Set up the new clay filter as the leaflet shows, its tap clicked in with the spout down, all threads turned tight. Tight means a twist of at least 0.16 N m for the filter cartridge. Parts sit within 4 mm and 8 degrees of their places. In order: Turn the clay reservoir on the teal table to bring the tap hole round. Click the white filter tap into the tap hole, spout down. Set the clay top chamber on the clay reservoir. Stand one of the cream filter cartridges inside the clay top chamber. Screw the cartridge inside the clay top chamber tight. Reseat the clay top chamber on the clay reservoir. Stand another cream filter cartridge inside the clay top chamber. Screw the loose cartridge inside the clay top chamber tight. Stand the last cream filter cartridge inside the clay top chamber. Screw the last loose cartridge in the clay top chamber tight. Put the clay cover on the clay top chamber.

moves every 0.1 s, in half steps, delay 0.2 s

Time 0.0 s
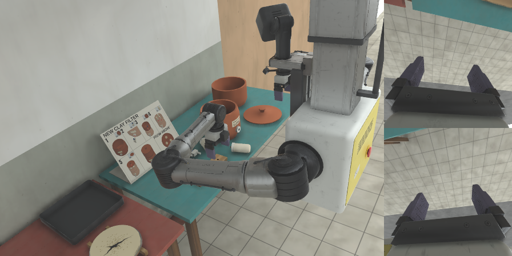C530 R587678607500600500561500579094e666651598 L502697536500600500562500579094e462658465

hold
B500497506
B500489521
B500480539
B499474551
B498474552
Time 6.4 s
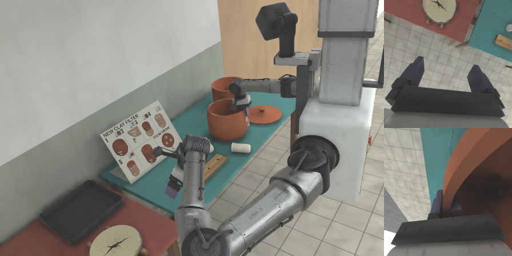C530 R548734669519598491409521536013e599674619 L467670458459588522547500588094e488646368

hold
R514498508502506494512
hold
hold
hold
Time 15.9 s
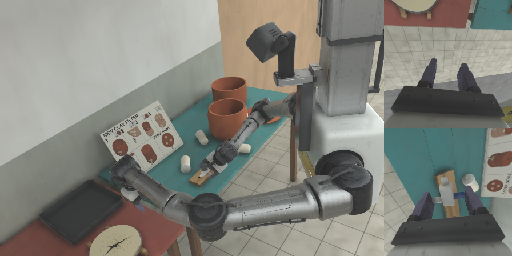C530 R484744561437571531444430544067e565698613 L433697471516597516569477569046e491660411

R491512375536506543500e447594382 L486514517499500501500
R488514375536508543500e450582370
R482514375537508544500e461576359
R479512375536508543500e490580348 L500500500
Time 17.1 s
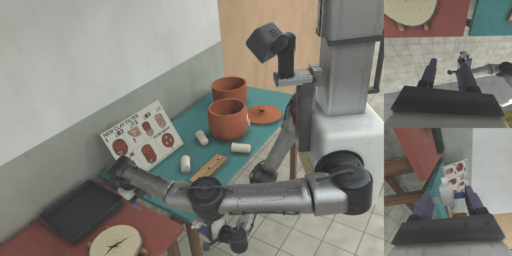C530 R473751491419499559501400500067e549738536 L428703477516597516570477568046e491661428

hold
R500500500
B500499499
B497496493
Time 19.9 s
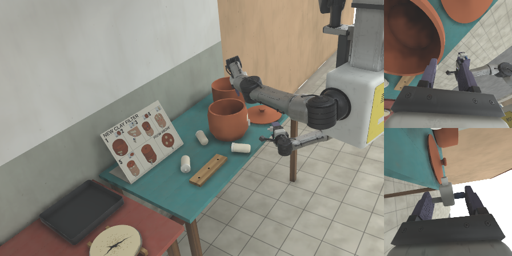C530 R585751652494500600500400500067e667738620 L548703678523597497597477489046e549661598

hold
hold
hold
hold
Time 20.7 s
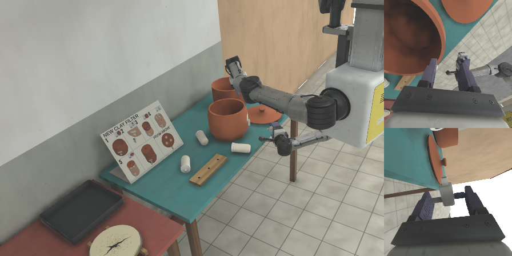C530 R584751651494500600500400500067e666738620 L547703677523597497597477489046e549661597

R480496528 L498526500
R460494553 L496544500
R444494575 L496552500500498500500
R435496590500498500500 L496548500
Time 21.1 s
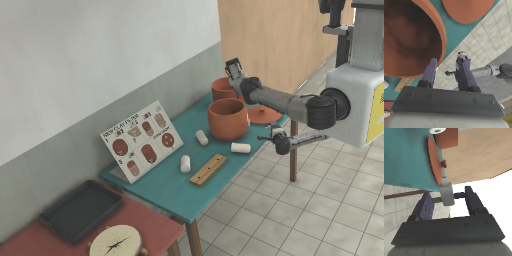C530 R582750655494500600500400500067e665737621 L547706677523597497597477489046e549662597

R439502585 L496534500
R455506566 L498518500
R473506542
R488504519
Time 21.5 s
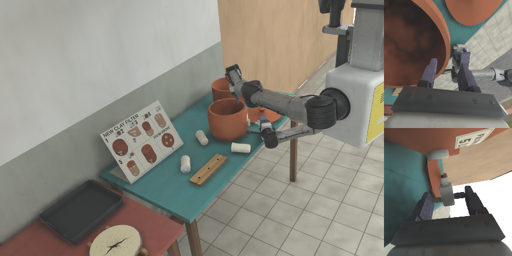C530 R570750672494499600500400499067e653731625 L546715677523597498597477490046e550667598

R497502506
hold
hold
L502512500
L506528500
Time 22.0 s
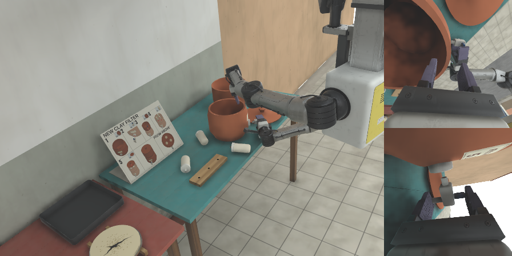C530 R567751676493500600500400500067e649728626 L546715677523597498597477490046e550667598

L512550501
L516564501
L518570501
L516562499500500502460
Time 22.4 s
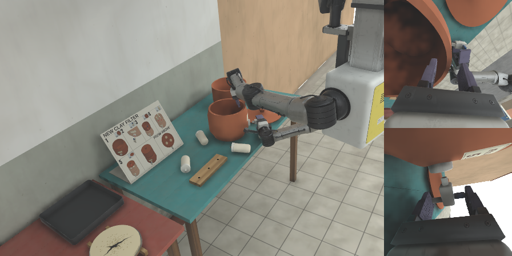C530 R567751676493500600500400500067e649728626 L548722677523597498597477490046e552670598

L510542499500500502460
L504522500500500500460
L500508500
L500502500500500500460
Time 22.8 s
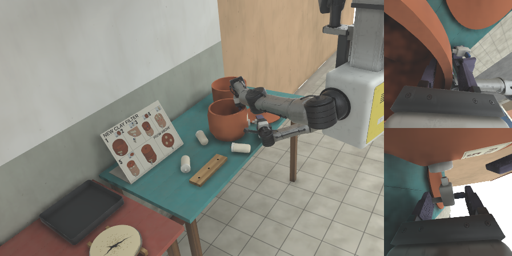C530 R567751676493500600500400500067e649728626 L550734677522597497597478490043e556676599

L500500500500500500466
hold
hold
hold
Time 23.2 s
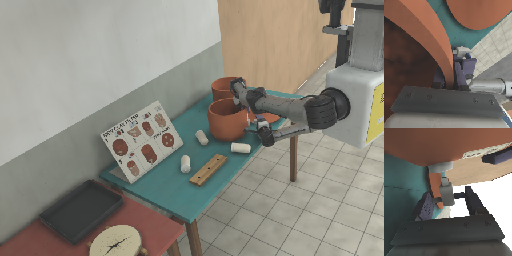C530 R567751676493500600500400500067e649728626 L550734677522597498597477490013e556677599

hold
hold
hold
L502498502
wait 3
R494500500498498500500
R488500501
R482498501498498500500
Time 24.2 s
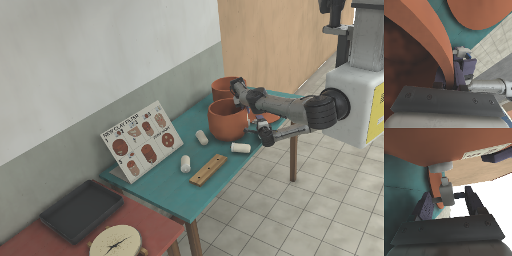C530 R567751676493500600500400500067e648728626 L550734677522598498597478490013e556676599

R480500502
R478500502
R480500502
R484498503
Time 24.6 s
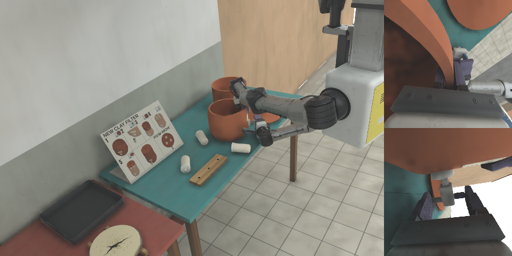C530 R563751676492501600500400501067e644726624 L550734677522598498597478490013e556676599

R488500503
hold
hold
R494498502498498498500
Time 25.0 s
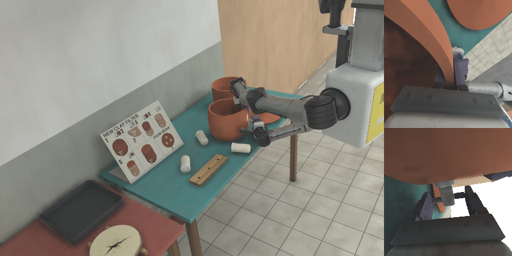C530 R561751676492501600500400501067e641724623 L550734677522598498597478490013e556676599

hold
hold
R488498503 L504498502
R482498503
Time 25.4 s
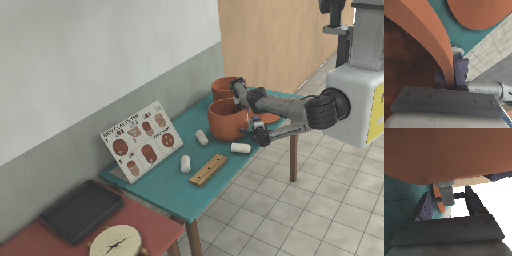C530 R561751676492502600500400502067e642724623 L550734677522598498597478490013e556676599

R474498504500498500500 L506498502
R464498505 L508498501
R460498505 L512498501
R460498503
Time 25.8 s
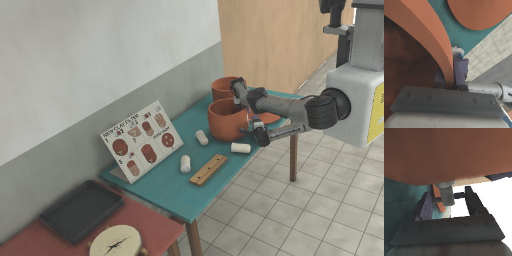C530 R561751676494501600500400501067e638722622 L550734677520598498597479491013e555676599

R466498501
hold
hold
hold
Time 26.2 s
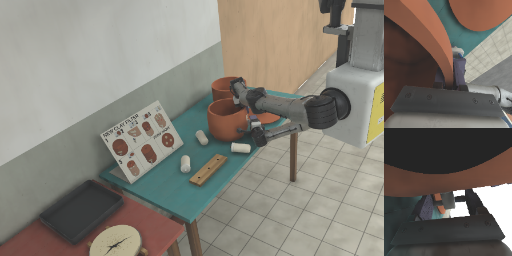C530 R558751677495501600500400501067e635720621 L550734677520598498597479491013e555676599

R480498498
R486498497
R496498496
R506498496
R512498495
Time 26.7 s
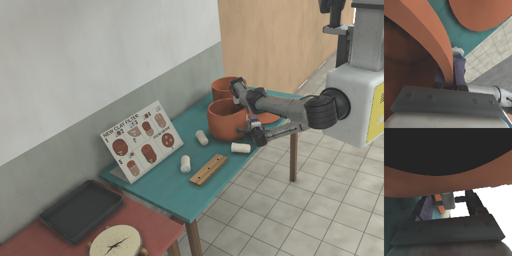C530 R558751677494501600500400501067e637722622 L550734677520598498597479491013e555677598

R514498497
hold
hold
L504498500
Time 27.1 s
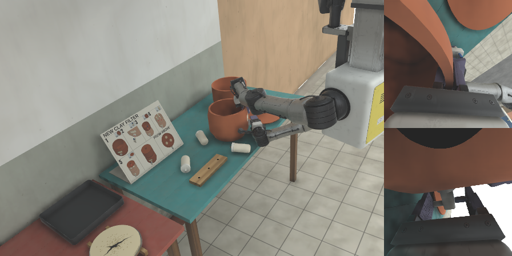C530 R559751676491501600500400501067e641724623 L551734677521598498597479491013e555677598

hold
hold
R506498500500502500512 L504498502500502496512
hold
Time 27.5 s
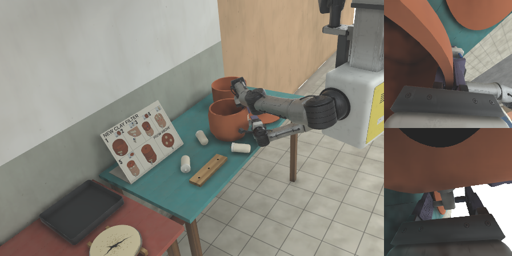C530 R560751676491501600500400501067e641724623 L551734677521598498597479491013e555677598

hold
hold
R504502498
hold
R498500498500500500506 L498498498500500500521
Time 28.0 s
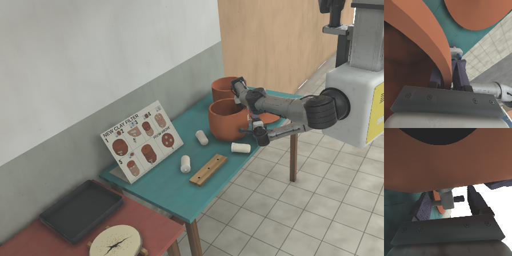C530 R560751676492501600500400501079e641724623 L552734677522597498597478490025e555677598

R501496492 L496488500
R503490484 L494472500
R505478467e516510505 L488446497
R510466455500500500460 L479426492e458460481
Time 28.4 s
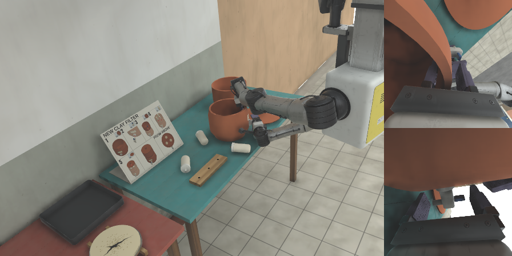C530 R560750676492501600500400501085e641724623 L551733677522597498597477490043e555676598

R527466438500500500460 L474412474502498502500e427460462
R546476424500500500460 L472410452504492504500e402468436
R561490413 L478420430506486505500e395486414
R567496410502500500465 L486432421511480507500e402492406
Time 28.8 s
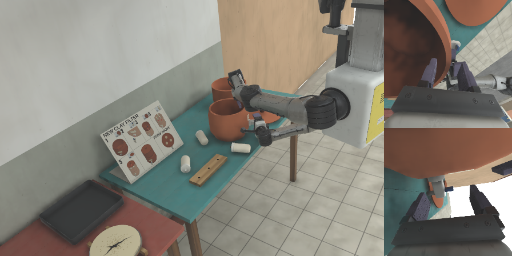C530 R563745667492502600500400502085e647728623 L548719675522598499597478490046e546670594

R560500423 L490448425511478509500e418490410
R549500438e541532465 L491462437511480507500e440492425
R531500461e529524462 L493478458506486505500
L496492480
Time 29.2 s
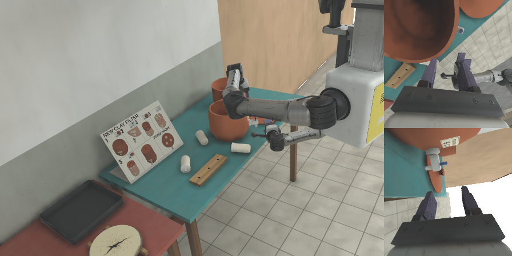C530 R575743649491502600499400502050e659736620 L544705660516598507599484501046e526667576

R502500498
hold
hold
R500500498
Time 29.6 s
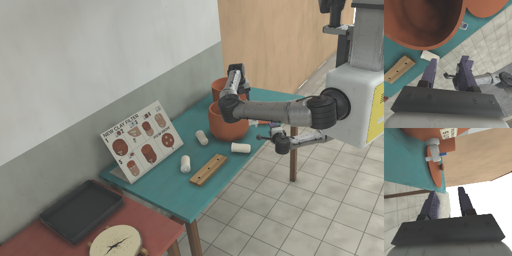C530 R579743644491501600499400501042e663739615 L543702655513599511599486507046e521666570

hold
hold
hold
hold
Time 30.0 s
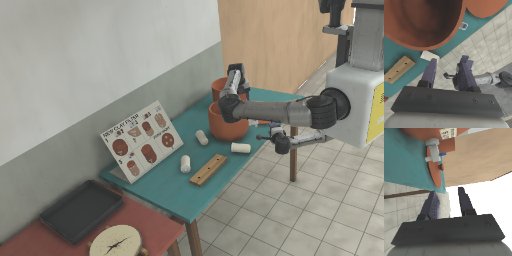C530 R579743644491501600500400501042e663739615 L543702655513599511599486507046e521666570

hold
L498502500
hold
hold
hold
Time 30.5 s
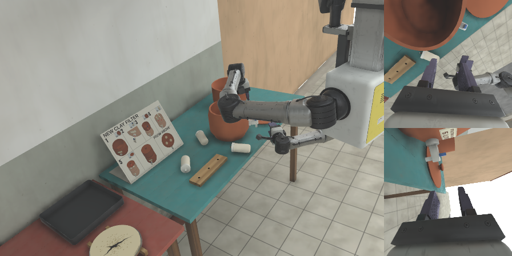C530 R579743644491501600500400501042e663739615 L543702655513599511599486507046e521667570

B500500501
B500499506
B500497515
B501496525
B502494536
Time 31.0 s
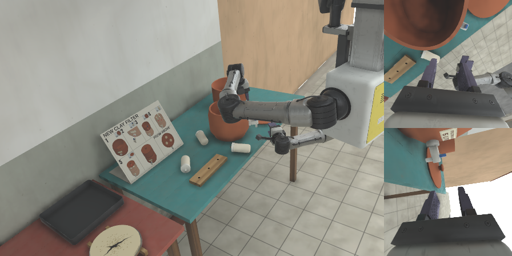C530 R578743644490501600500400501042e662739615 L542702654513599511599486508046e521667569

B502492546
B502490554
B502489562
B502487569
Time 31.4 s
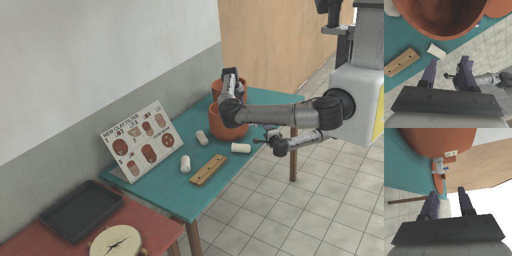C530 R569743637480501598500400501042e657739618 L532702643511599513597486519046e521666559

B501486575
B500485579
B500484583
L501500498 B499483584
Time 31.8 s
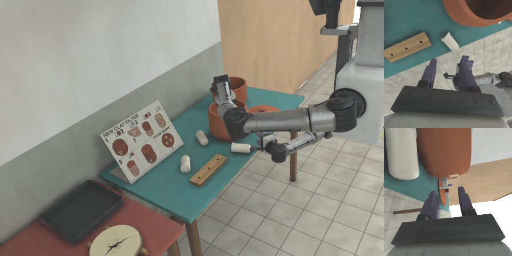C530 R555743620458501591499400501042e643739622 L517702618508599515590486541046e526666531

B497483585
B496484584
B496485582
B496486578
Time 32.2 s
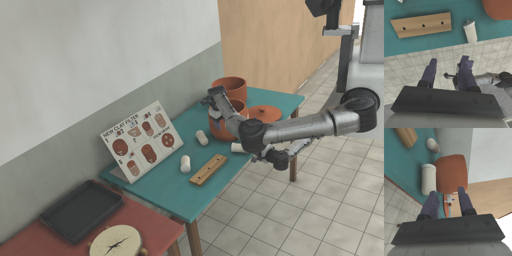C530 R547743602439501580499400501042e634739622 L511702591505599516580486559046e536666511

B495487573
B494489567
B495490561
B496491553
